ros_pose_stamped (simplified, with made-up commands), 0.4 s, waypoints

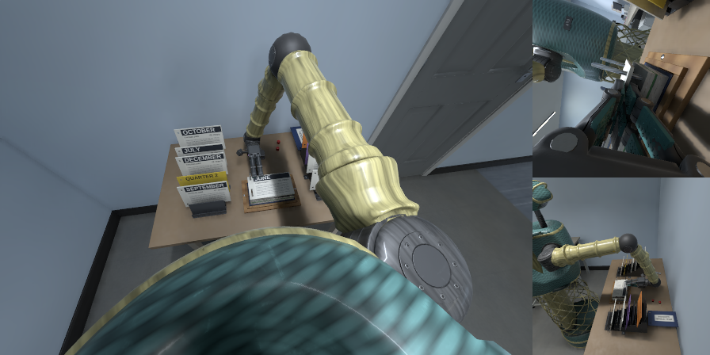R 561 -251 815, -93 36 -6, 5 -2 -100, 4. Base. Head -30 54. Camera 114 -37 1476, 51 -29 -81, -50 -87 0
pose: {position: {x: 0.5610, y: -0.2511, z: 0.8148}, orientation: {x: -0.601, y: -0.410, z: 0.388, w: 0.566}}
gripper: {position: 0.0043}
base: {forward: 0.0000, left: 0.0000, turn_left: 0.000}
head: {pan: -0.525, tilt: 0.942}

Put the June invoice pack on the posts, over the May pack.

pose: {position: {x: 0.5611, y: -0.2515, z: 0.8145}, orientation: {x: -0.601, y: -0.409, z: 0.388, w: 0.566}}
gripper: {position: 0.0193}
base: {forward: 0.0001, left: 0.0000, turn_left: 0.000}
